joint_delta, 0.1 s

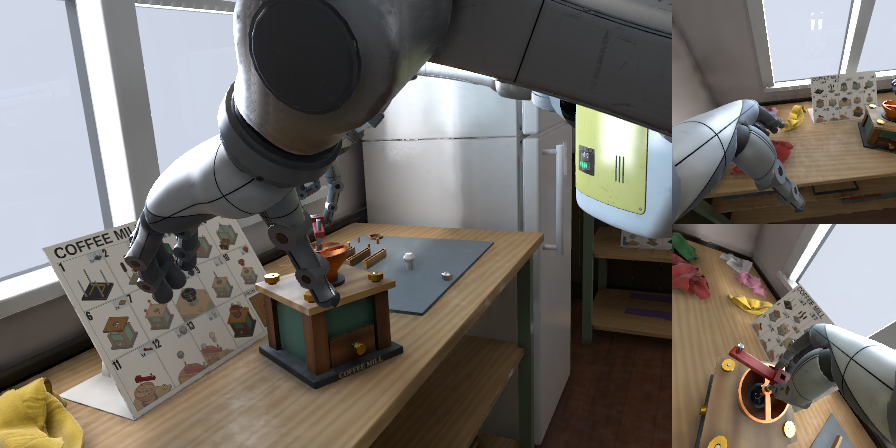R joints 85 69 -75 123 -117 69 -105, 551 -157 257, 1 4 -100, 100 9 2, 18, tips 16 32 134, 25 67 135, 6 67 135, -11 46 60. L joints 23 80 0 105 111 -67 12, 582 419 342, -9 -50 -86, -94 33 -10, 104, tips 9 10 133, 25 -112 135, 6 -113 135, -11 -113 131. Torso joints 750. Base. Camera 514 845 473, 0 -97 -23, -100 2 -8

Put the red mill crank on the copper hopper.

R495499498501493498503485t499525491i498486495m500489496r500499501 B500500500
